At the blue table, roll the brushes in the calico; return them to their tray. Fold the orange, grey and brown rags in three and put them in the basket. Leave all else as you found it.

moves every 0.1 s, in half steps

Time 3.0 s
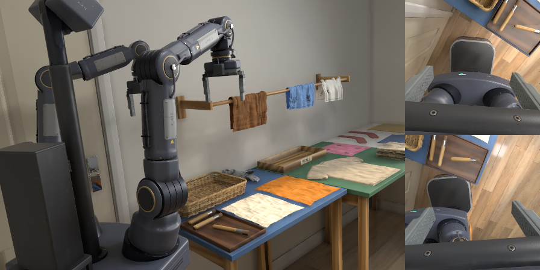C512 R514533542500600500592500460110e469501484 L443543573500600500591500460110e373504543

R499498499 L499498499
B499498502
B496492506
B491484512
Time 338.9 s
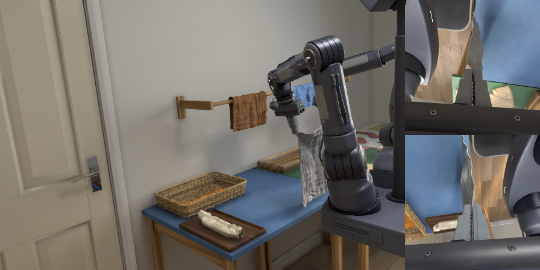C512 R624577622475591466566490425002e700505597 L585576589526596509437510577002e586502509

R504500496499500499500
hold
hold
R500498497
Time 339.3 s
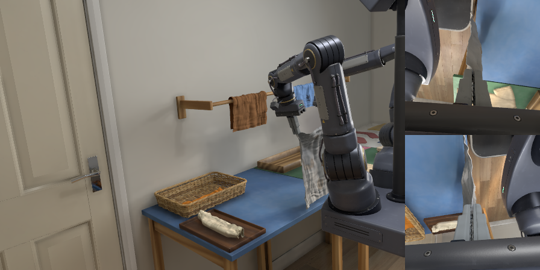C512 R624577622475590465566489425002e700505597 L585577589526596509437510577002e586502509

hold
hold
hold
hold
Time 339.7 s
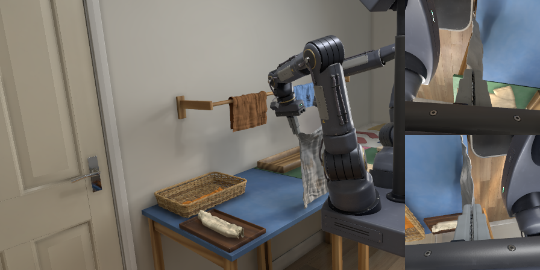C512 R624577621475590465566489425002e700505597 L585577589526596509437510577002e586502509

hold
hold
hold
hold
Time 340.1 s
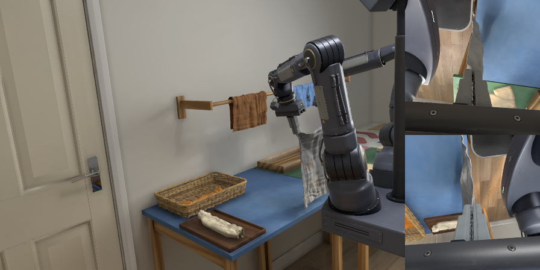C512 R624577621475590465566489425002e700505597 L585577589526596509437510577002e586502509

hold
hold
hold
hold
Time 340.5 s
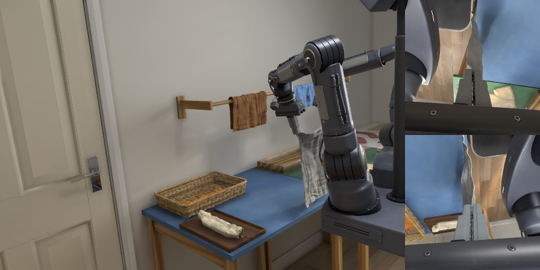C512 R624577621475590465566489425002e700505597 L585577589526596509437510577002e586502509

hold
hold
hold
hold
hold
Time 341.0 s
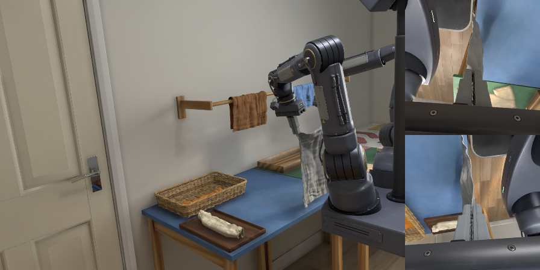C512 R624577621475590465566489425002e700505597 L585577589526596509437510577002e586502509

R500508500499500499500 L499508499497500497500
R500518503494498497500 L497518500494500494500
R500524506491498495500 L494524503491502495500
R496522507491498495500 L493524504491502495500
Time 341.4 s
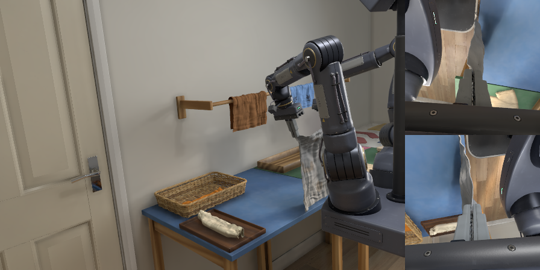C512 R624581623478590461566484426002e695504597 L584580589529595504438516577002e587502513

R495520509491498492500e442492506 L492520506491502492500
R492518511490498490500 L489518509490502490500
R488518516490496490500 L485518513490502490500e511504561
R486520520489496492500 L483520517489502492500
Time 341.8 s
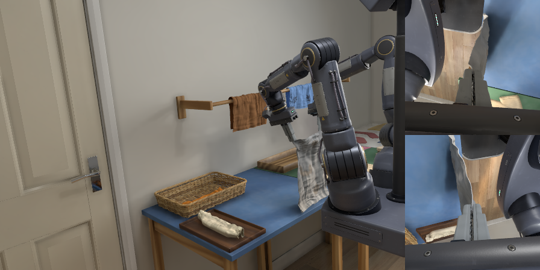C512 R621585626485588454566475429002e682503599 L582585592536593497440525576002e588502524

R485520522490496493500 L483520520490502493500
R482522522491498495500 L482522522491500492500
R478526523493498493500 L478526523493500493500
R478528526494498494500 L475528526494500494500
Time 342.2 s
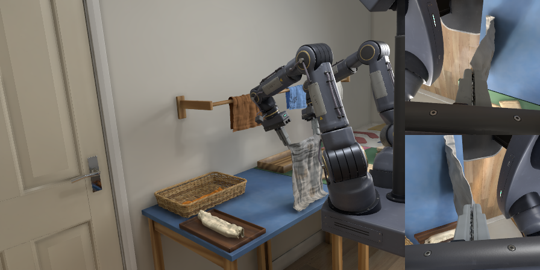C512 R617590631490585449566467433002e668506604 L577590597541591491442533575002e588505537

R477532527 L475532529
R477534530 L478534529
R474540530 L475540529
R472542532 L472542532
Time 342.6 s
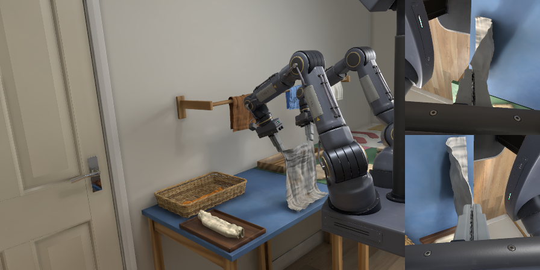C512 R612598638491585448566466433002e657510610 L572598604541591490443534575002e585510548

R472544532 L472544532
R474546533 L474546533
R475546532 L474546530
R477544530 L474544530
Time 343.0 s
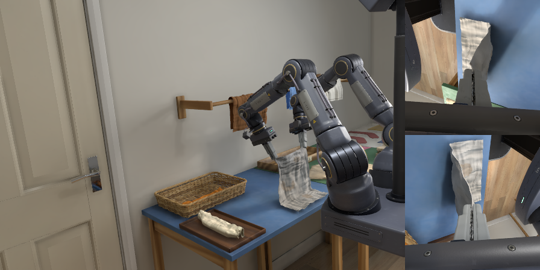C512 R606608645491585448566466433002e648517617 L566607611541591490443534574002e582516558

R475542529 L475542529
R475540529501502501500 L475542529501500501500
R475542529503502503500 L475542529504500504500
R474542530506502506500 L475540532506500506500
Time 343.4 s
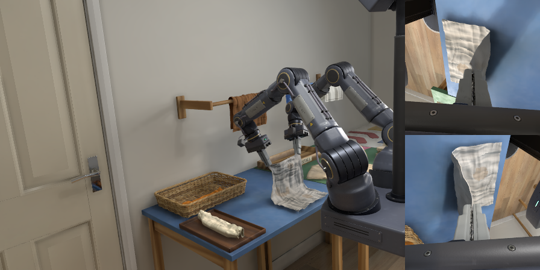C512 R601617651489585449566468432002e642524623 L560616617540591492442532575002e578523566

R474542530509502505500 L475540532507500507500
R475538529510502507500 L475540529510498507500
R477536527510502507500 L475538526510498507500
R479532524510502507500 L479532524510498507500
